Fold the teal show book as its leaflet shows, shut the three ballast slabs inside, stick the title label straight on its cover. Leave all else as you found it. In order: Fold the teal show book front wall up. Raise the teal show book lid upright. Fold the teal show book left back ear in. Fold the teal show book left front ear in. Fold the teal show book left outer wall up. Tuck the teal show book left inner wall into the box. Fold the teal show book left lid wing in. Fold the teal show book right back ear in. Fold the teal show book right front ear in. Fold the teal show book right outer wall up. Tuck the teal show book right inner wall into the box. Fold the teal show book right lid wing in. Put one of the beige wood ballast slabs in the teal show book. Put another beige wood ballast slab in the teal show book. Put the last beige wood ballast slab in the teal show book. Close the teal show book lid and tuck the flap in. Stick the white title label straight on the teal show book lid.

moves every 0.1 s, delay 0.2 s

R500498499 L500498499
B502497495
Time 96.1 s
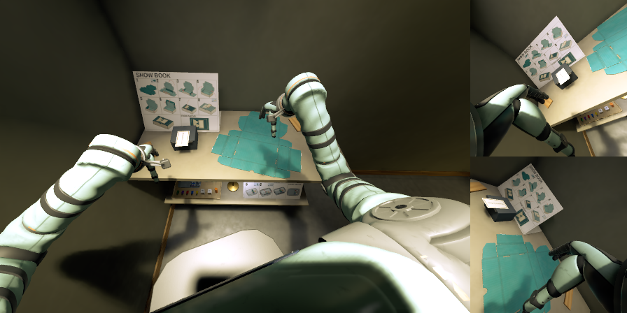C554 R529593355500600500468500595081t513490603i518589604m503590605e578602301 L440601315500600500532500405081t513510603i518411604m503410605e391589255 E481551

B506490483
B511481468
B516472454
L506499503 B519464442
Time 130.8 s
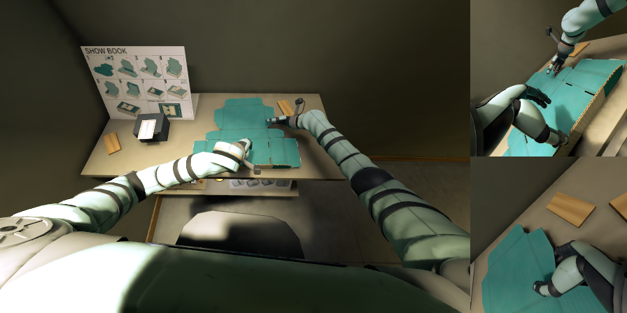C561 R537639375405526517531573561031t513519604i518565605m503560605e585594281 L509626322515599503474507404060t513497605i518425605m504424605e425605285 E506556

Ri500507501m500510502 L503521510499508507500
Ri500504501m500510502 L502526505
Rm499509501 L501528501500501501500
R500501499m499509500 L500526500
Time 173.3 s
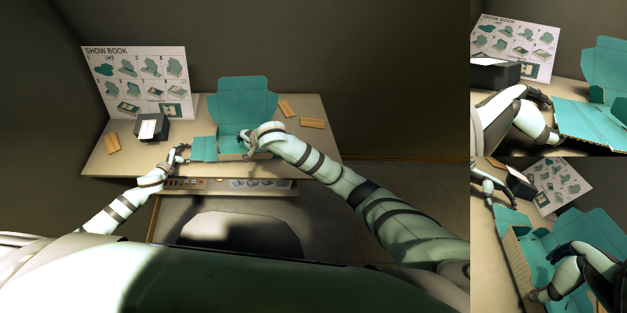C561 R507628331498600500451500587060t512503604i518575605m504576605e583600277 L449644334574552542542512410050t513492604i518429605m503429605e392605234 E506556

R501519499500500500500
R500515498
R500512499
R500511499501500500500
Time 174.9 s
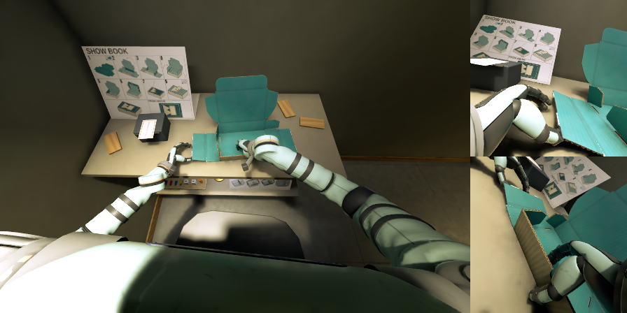C561 R506645333498600500449499586060t513503604i517576605m503576604e581604273 L450644337574552544544512411050t512492605i518429605m503429605e394606236 E506556

R501505500493500498500 L501499509500496500500
L501499505
Ri501501500m501501503
R502506498m501502503
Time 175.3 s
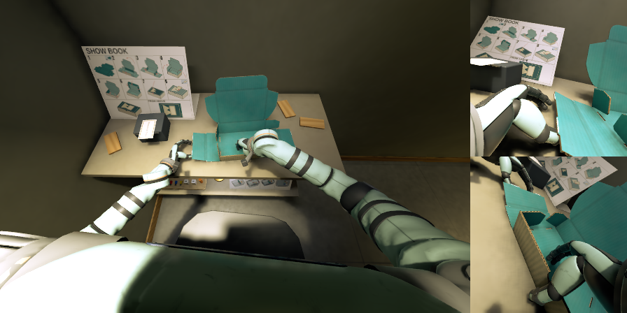C561 R506644333500600493449506586060t513503604i517575605m503575604e580602276 L450644341571551548549512414050t513492605i518429605m503429605e397609237 E506556

Ri501502500
Ri500501500
R502507498496499499500
Rt500500501i499499500m501503503 L501499501
R502507498497500499500
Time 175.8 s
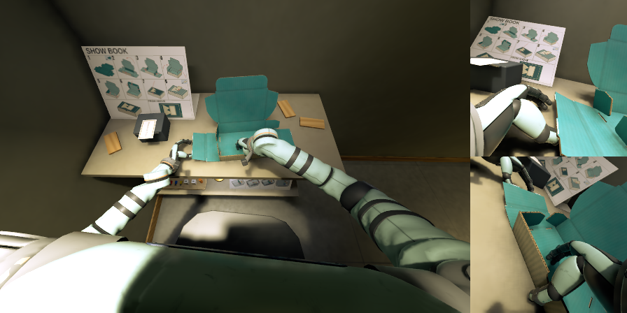C561 R506644333500600493449506586060t513503604i518576605m503575605e580602276 L450644341571551548550512414050t513492605i518429605m503429605e398609237 E506556

Lt500499500
Rm501504502
Rt500503500i500498500m500500501
Rt500510500i500493500m500497500
Rt501518499i500488500m500494499 L503499501
Rm500493500 L508499502
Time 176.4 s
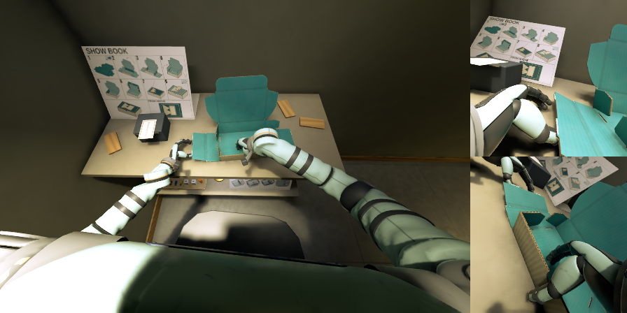C561 R507644333500600493449506586060t513503605i517575605m504575605e580602276 L450645341571551548550512414050t513492605i518429605m503429605e398609237 E506556

Rt500510498i500492499m500491500 L512499501
Rt500506499m500491500 L513498501e504503505
Rt500502499i500494499m500493500 L513498501t501500499
Rt500500499i500497500m500497501 L513498501
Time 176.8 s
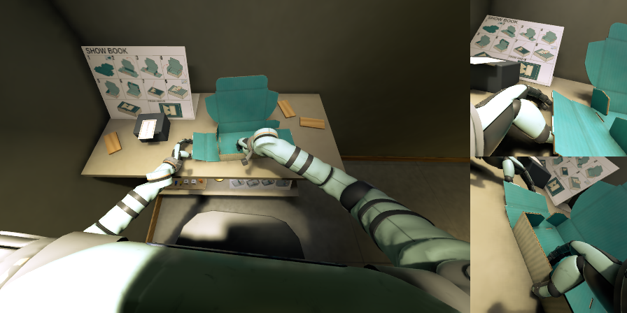C561 R506644333500600492449507586046t513513605i517570605m503572604e580602276 L453645342571551548550512414049t513491605i518429605m503429605e399610238 E506556

Rt500499500i500498501 L513498501t501501500
Rt500501500i500496501m500497501 L513499500
Rt500501500i500497500m500498501 L514499500
Rt500501500 L514498501t500501500
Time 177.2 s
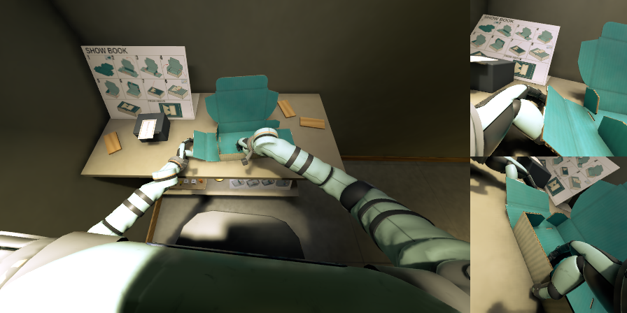C561 R506644333500600492449507586044t513511604i517568605m503567604e580602276 L458644342571551548550512414049t513491604i518429605m503429605e402611239 E506556

Rt499500500 L512495501503501501500
Ri500498500 L508490500510504502500
L506487500514506502500
L506487501515508501500
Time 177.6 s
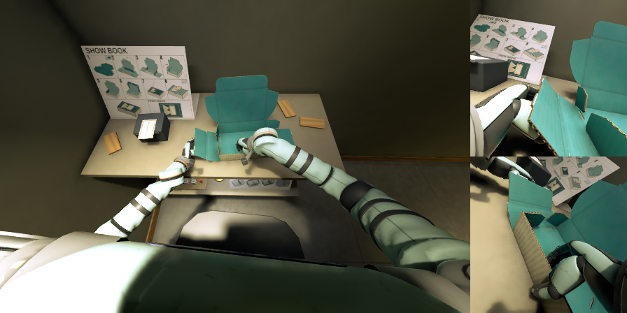C561 R506644333500600492449507586044t513511604i517568605m503566604e580602276 L463644343571551549549514414050t513492604i518429605m503429605e405613240 E506556

L506488501514510501500
Rt500499500 L507489501513511502500t500499500i501500500
L508490502512512502500
L508490503511513501500
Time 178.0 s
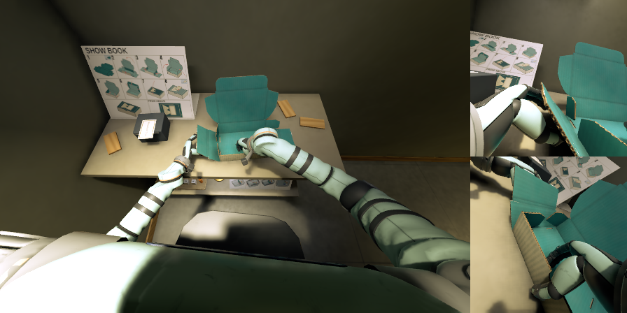C561 R506644333500600492449507586045t513510604i517568605m503566604e580602276 L466639343576542549537534414051t513493604i517430605m503429605e412616236 E506556

L509491503509514502500e499500515
L510492503506515503500i501499500e491496521
L510493503505516503500
L510493503504517504500
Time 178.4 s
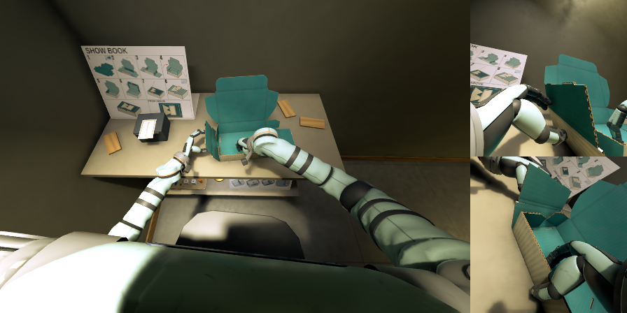C561 R506644333500600492449507586045t513509604i517568605m503566604e580602276 L469635344584537540519549415050t513492604i517430605m503429605e414617240 E506556

L511494503503516505500
L512494503502516505500
Rt500501500 L512495503502516506500
L512496502502516507500
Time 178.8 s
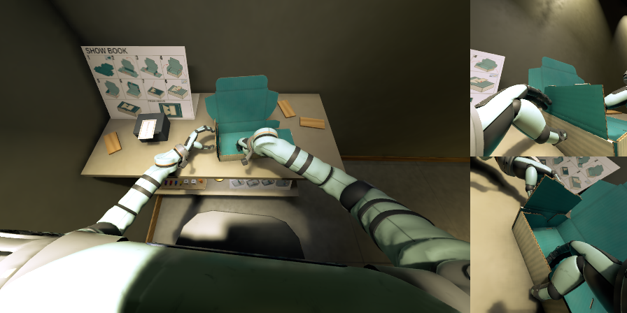C561 R506644333500600492449507586045t513509604i517568605m503566604e580602276 L474633345589540521495554416050t513492604i518429605m503429605e408613252 E506556

L511497502501515507500i501500501
L509499504500514506500
L507501505500513505500
L506502506499511504500m501497502
